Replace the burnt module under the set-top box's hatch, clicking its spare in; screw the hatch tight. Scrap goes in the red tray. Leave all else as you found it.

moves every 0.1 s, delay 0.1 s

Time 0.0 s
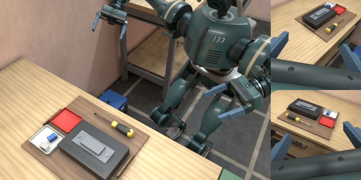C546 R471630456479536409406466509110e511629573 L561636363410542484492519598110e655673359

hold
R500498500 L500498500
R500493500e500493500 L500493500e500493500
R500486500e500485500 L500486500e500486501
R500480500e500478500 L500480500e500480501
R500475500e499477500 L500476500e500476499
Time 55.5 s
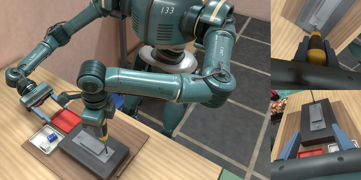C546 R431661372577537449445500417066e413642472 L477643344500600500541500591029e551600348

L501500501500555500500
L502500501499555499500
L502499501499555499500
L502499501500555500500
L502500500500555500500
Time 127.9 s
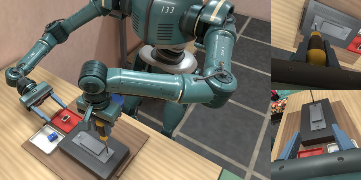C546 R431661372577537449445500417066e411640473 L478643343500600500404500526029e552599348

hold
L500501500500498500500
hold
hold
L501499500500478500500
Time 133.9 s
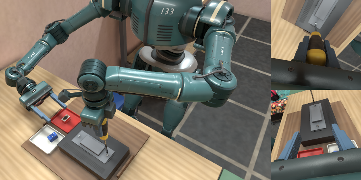C546 R431660372577537449445500417066e411640473 L477643344500600500509500600029e551599348

L500500498500445500500
L500500498500445500500
L501500499500445500500
L502499499500445500500
L502499499500445500500
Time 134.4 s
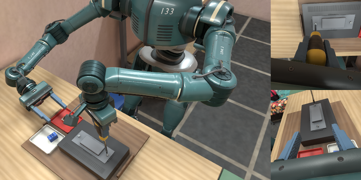C546 R431660372577537449445500417066e411640473 L477643343500600500421500562029e551599348

L502500499500445501500
L502500500500445501500
L502500500501449500500
L501500500501467500500
hold
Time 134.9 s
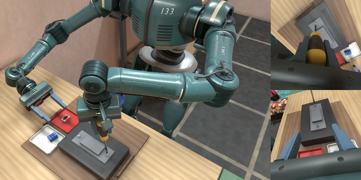C546 R431660372577537449445500417066e411640473 L478643342500600500404500472029e552599348

hold
hold
L500503501500500500500
L500506501e501500500
L500508500e501500500
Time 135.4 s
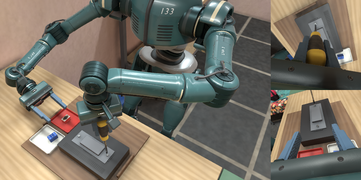C546 R431661372577537449445500417066e411640473 L478644343500600500405500468029e553599347

L500507499500503500500
L499504499500522500500
L498502500500543500500
L498501501499553500500
L498501501500555500500
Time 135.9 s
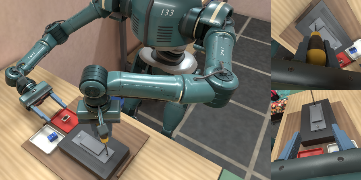C546 R431660372577537449445500417066e411640473 L478646343500600500402500518029e552600348

L499501501500555500500
L499501501500555500500
L499501501500555500500
L499501502500555499500
L500501502500555499500
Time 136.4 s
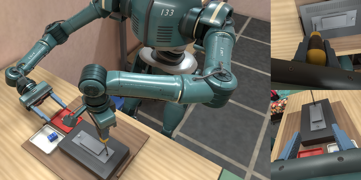C546 R431660372577537449445500417066e411640473 L477646343500600500462500592029e551600348

L500501502500554500500
L501501501500555500500
L501501502500555499500
L501501501499555499500
L502501501499555499500
